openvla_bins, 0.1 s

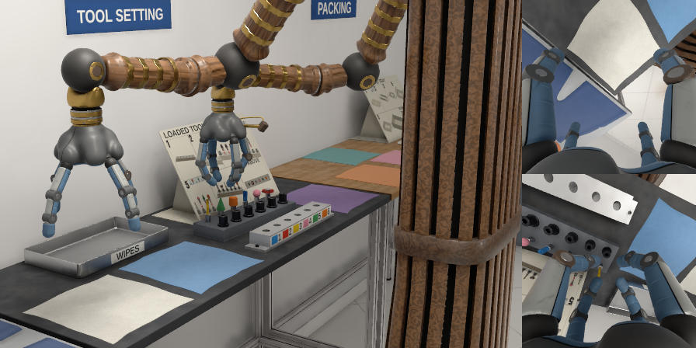R -99 10 1929, 1 97 24, -85 13 -51, 48, tips 0 -35 179, 33 0 179, 0 33 179, -33 0 179. L -332 79 1418, 1 97 24, 55 -20 81, 195, tips 0 110 179, 110 0 179, 0 -110 179, -110 0 179. Base. Camera 648, 0 -97 -24

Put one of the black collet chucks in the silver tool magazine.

128 130 129 128 131 128 56 128 129 130 135 128 131 128 135 131 121 128 131 128 128 128 128 128 128 255 128 128 128 128 128 128 128 128 128 128 128 128 128 128 128
